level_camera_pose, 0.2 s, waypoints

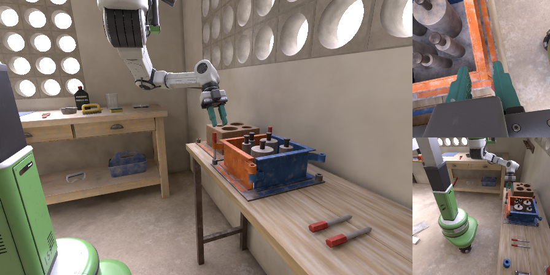R 46 156 764, 21 83 -52, -95 5 -32, 31. Base. Camera 335, -1 27 96, 100 3 0
R512539441521583448405505468031 B500500500

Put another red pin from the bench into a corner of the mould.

R523538430529585455405522479031
